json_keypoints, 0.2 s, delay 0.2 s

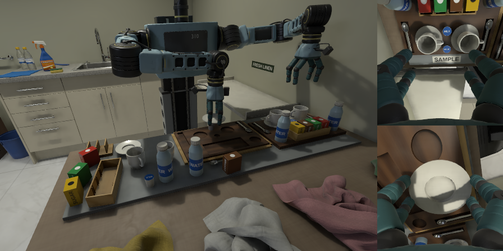R 338 37 95, -1 -2 -100, -94 34 0, 81, tips 19 -48 132, 19 49 131, -19 49 131, -19 -49 131. L 390 398 222, 0 0 -100, -5 -100 0, 79, tips 19 48 131, 19 -47 132, -19 -48 131, -19 48 131. Base. Camera 984 -259 420, -86 25 -45, 30 95 -4
{"right": {"points": [339.2, 40.2, 215.4, 385.3, 20.2, 95.3, 290.3, 54.3, 95.5], "thumb": [18.6, -48.1, 131.6], "index": [18.6, 49.1, 131.0], "middle": [-18.6, 48.7, 131.1], "ring": [-18.6, -49.1, 130.8]}, "left": {"points": [389.4, 397.7, 342.2, 387.4, 348.6, 222.0, 392.1, 447.8, 222.4], "thumb": [18.6, 48.2, 131.2], "index": [18.6, -47.4, 131.6], "middle": [-18.6, -48.1, 131.3], "ring": [-18.6, 47.7, 131.2]}, "base": [0.0, 0.0, 0.000]}

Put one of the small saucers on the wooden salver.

{"right": {"points": [341.5, 100.7, 181.7, 381.5, 85.5, 61.8, 301.0, 112.3, 61.6], "thumb": [18.7, -42.8, 131.4], "index": [18.6, 39.5, 132.2], "middle": [-18.6, 39.1, 132.4], "ring": [-18.6, -39.4, 132.0]}, "left": {"points": [389.4, 398.1, 342.1, 387.4, 348.7, 222.0, 392.0, 448.1, 222.3], "thumb": [18.6, 48.2, 131.8], "index": [18.6, -46.9, 131.4], "middle": [-18.6, -48.4, 131.3], "ring": [-18.6, 48.4, 131.2]}}
